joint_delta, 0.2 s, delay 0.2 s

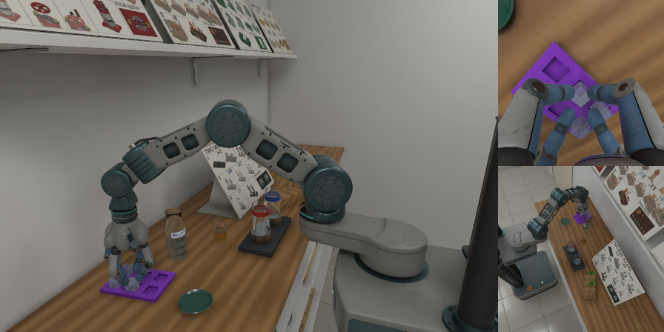R joints 10 -31 48 75 0 54 15, 683 143 52, 5 1 -100, 100 9 5, 31, tips 0 -25 158, 25 0 157, 0 25 158, -25 0 157. Torso joints 582. Base. Camera 148 696 564, 32 -90 -31, -94 -33 -2

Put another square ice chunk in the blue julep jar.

R500500522505500470500500t500500500i499500500m500500500r500500500
